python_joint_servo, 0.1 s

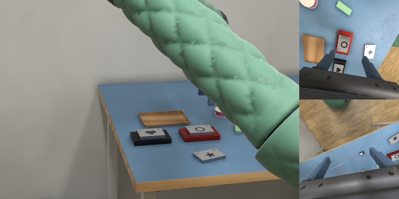R joints 104 25 -82 109 -74 98 -94, 638 58 257, 0 0 -100, 0 100 0, 110. L joints -47 139 36 95 121 -68 134, 826 359 139, 0 0 -100, -98 -19 0, 75. Torso joints 532. Camera -511 579 629, 94 -4 -35, -3 -100 3
right.servo_j([1.816, 0.429, -1.438, 1.903, -1.288, 1.715, -1.632])
right.gripper.move(0.110)
left.servo_j([-0.825, 2.425, 0.629, 1.657, 2.104, -1.179, 2.333])
left.gripper.move(0.075)
torso.move(0.532)

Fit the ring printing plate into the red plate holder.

right.servo_j([1.816, 0.428, -1.439, 1.901, -1.289, 1.715, -1.633])
left.servo_j([-0.803, 2.422, 0.632, 1.660, 2.118, -1.202, 2.331])
